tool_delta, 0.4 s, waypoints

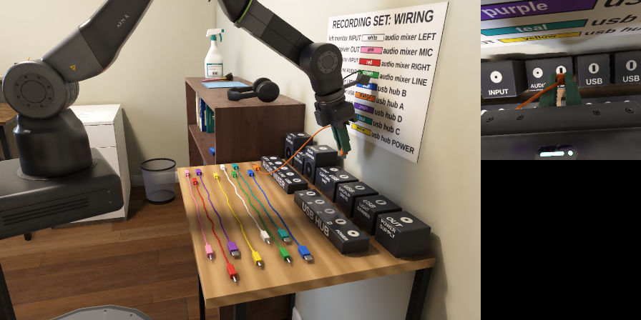R 262 248 801, 36 93 9, 25 0 -97, 11. Base. Camera 1153, 0 34 94, 100 0 0

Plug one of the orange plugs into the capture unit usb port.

R492498543500501500489
